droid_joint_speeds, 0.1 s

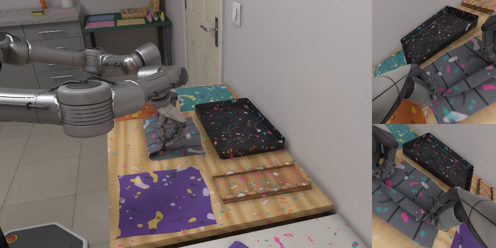R joints 82 45 -81 84 -99 71 -122, 635 -89 847, -37 4 -93, 93 0 -37, 0, tips 19 51 132, 26 62 136, 6 59 134, -11 56 131. L joints 59 36 -51 102 56 -96 67, 651 98 847, -37 -5 -93, -93 0 37, 0, tips 19 -53 131, 24 -60 135, 7 -59 135, -12 -54 131. Torso joints 632. Base. Camera 524 -1008 1427, 17 85 -49, 97 -22 -4

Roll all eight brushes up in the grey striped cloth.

[-0.05, -0.09, -0.01, -0.21, 0.06, -0.01, -0.15, 1.00, 0.000, 0.000, 0.000, 0.000, 0.000, 0.000, 0.000, 0.000, 0.000, 0.000, 0.000, 0.000, 0.00, -0.06, 0.00, -0.21, 0.08, 0.06, -0.12, 1.00, 0.000, 0.000, 0.000, 0.000, 0.000, 0.000, 0.000, 0.000, 0.000, 0.000, 0.000, 0.000, 0.000, 0.000, 0.000, 0.00]
